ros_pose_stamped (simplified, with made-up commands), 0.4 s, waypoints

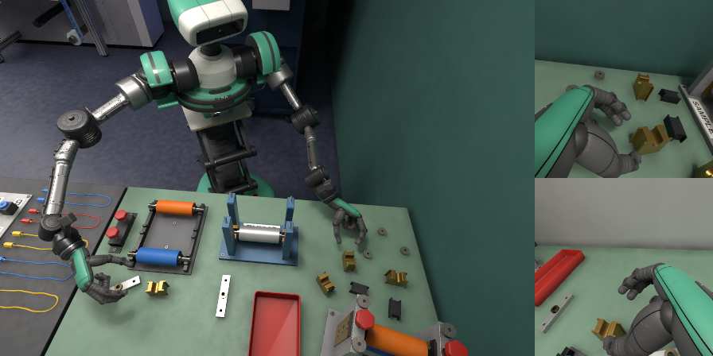R 651 -455 117, 27 76 -60, 94 -34 0, 59, tips 15 9 124, 24 84 126, 6 84 125, -10 40 66, -21 39 59. L 779 180 56, 72 -36 -59, -44 -90 1, 43, tips 15 -18 124, 24 -76 125, 7 -76 125, -10 -40 66, -21 -39 60. Base. Camera 1024 -222 849, -57 27 -78, 41 91 1
right_pose: {position: {x: 0.6511, y: -0.4549, z: 0.1169}, orientation: {x: -0.731, y: -0.513, z: -0.367, w: 0.259}}
right_gripper: {position: 0.0594}
right_thumb: {thumb_x: 0.0153, thumb_y: 0.0094, thumb_z: 0.1244}
right_index: {index_x: 0.0237, index_y: 0.0838, index_z: 0.1256}
right_middle: {middle_x: 0.0060, middle_y: 0.0838, middle_z: 0.1254}
right_ring: {ring_x: -0.0100, ring_y: 0.0400, ring_z: 0.0659}
right_little: {little_x: -0.0212, little_y: 0.0394, little_z: 0.0592}
left_pose: {position: {x: 0.7794, y: 0.1795, z: 0.0556}, orientation: {x: 0.868, y: -0.202, z: 0.441, w: 0.106}}
left_gripper: {position: 0.0430}
left_thumb: {thumb_x: 0.0146, thumb_y: -0.0181, thumb_z: 0.1240}
left_index: {index_x: 0.0239, index_y: -0.0761, index_z: 0.1254}
left_middle: {middle_x: 0.0066, middle_y: -0.0760, middle_z: 0.1251}
left_ring: {ring_x: -0.0099, ring_y: -0.0399, ring_z: 0.0659}
left_little: {little_x: -0.0212, little_y: -0.0387, little_z: 0.0596}
base: {forward: 0.0000, left: 0.0000, turn_left: 0.000}

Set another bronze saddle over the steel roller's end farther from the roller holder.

right_pose: {position: {x: 0.6512, y: -0.4550, z: 0.1169}, orientation: {x: -0.736, y: -0.514, z: -0.360, w: 0.255}}
right_gripper: {position: 0.0595}
right_thumb: {thumb_x: 0.0155, thumb_y: 0.0088, thumb_z: 0.1244}
right_index: {index_x: 0.0237, index_y: 0.0846, index_z: 0.1256}
right_middle: {middle_x: 0.0060, middle_y: 0.0842, middle_z: 0.1254}
right_ring: {ring_x: -0.0101, ring_y: 0.0399, ring_z: 0.0659}
right_little: {little_x: -0.0208, little_y: 0.0394, little_z: 0.0592}
left_pose: {position: {x: 0.8036, y: 0.1671, z: 0.0354}, orientation: {x: 0.869, y: -0.205, z: 0.437, w: 0.110}}
left_gripper: {position: 0.0376}
left_thumb: {thumb_x: 0.0151, thumb_y: -0.0216, thumb_z: 0.1240}
left_index: {index_x: 0.0239, index_y: -0.0737, index_z: 0.1254}
left_middle: {middle_x: 0.0066, middle_y: -0.0735, middle_z: 0.1251}
left_ring: {ring_x: -0.0100, ring_y: -0.0398, ring_z: 0.0659}
left_little: {little_x: -0.0209, little_y: -0.0388, little_z: 0.0596}
base: {forward: 0.0000, left: 0.0001, turn_left: 0.000}
